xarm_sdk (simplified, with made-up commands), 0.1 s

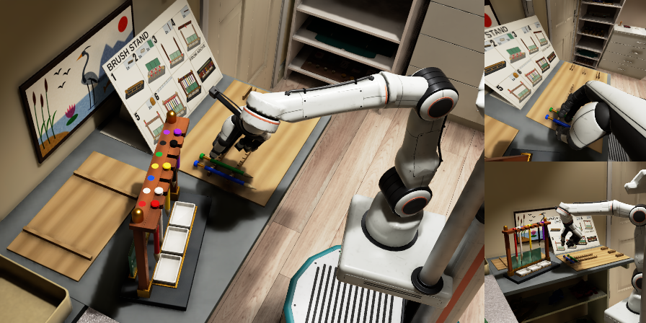R 570 129 1046, 46 15 -87, -13 -96 -23, 20, tips 21 46 176, 34 87 178, 9 87 178, -14 57 94, -31 56 84. Base. Camera 295 1187 2159, 13 -67 -73, -96 -26 7
arm.set_servo_cartesian([570.0, 129.1, 1046.3, -165.3, -25.4, -14.0])
arm.set_gripper_position(123)
arm.move_thumb(21.4, 46.1, 176.4)
arm.move_index(33.8, 86.7, 178.0)
arm.move_middle(9.3, 87.3, 178.5)
arm.move_ring(-14.0, 57.0, 93.7)
arm.move_little(-30.7, 55.8, 84.3)
base.move(0.0, 0.0, 0.0)

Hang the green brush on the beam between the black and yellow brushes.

arm.set_servo_cartesian([568.4, 109.4, 1032.0, -164.7, -15.9, -12.9])
arm.set_gripper_position(125)
arm.move_thumb(21.5, 46.1, 176.4)
arm.move_middle(9.3, 87.4, 178.4)
arm.move_ring(-14.1, 57.1, 93.8)
arm.move_little(-30.4, 55.8, 84.3)
